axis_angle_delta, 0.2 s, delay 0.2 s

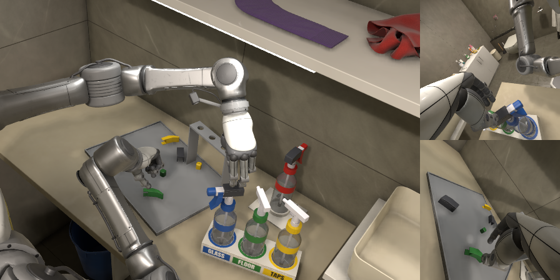R 558 136 79, 24 -15 -96, 83 54 12, 13, tips 15 30 134, 16 73 135, 7 47 80, -11 44 72. L 609 -127 276, 8 -9 -99, 46 89 -4, 25, tips 15 -30 134, 26 -71 135, 7 -71 135, -11 -43 71. Base. Camera 29 -606 976, 55 55 -63, 76 -65 10

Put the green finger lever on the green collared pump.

right position: 1.6 -3.0 -0.5; rotation: 0.86 0.34 -0.37 31.6; gripper: 1.5; thumb: 0.0 -0.2 0.0; index: 0.0 -0.1 0.1; middle: 0.0 0.0 -0.1; ring: 0.0 0.0 0.0
left position: 0.0 -0.1 0.0; rotation: 0.99 -0.12 -0.05 0.1; gripper: 2.5; thumb: 0.0 0.0 0.0; index: 0.1 0.0 0.1; middle: 0.0 0.0 0.0; ring: 0.0 0.0 0.0
base: 0.0 0.0 0.0
